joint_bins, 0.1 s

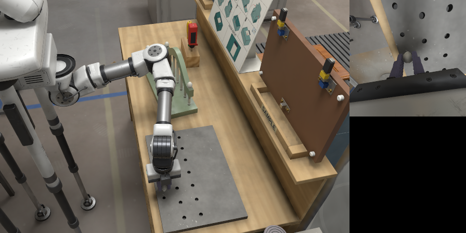R joints -6 103 98 112 81 78 -14, 543 -350 72, 0 0 -100, 100 -1 0, 21. Torso joints 631. Camera 448 -966 1079, 15 68 -72, 98 -21 0

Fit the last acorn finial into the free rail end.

115 131 124 135 125 129 132 1 128
